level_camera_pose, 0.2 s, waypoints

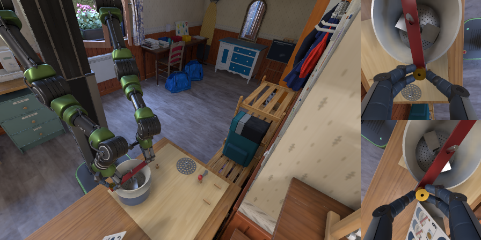R -243 679 391, 10 99 -1, 99 -10 -4, 16, tips 0 -17 144, 12 16 146, -12 17 146. L -118 678 543, 7 99 -10, -58 12 80, 17, tips 0 17 144, 12 -18 146, -12 -17 146. Base. Camera 1654, 4 62 78, 100 -7 0
R439670348510599499599490496016t500500500i500500500m500500500 L471670386507599490442512580017t500500500i500500500m500500500 B500500500

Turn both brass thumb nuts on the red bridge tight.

R439670348509599495591489459002t500515494i500486495m500488495 L471669386503599488474512596002t500486494i500512495m500512495
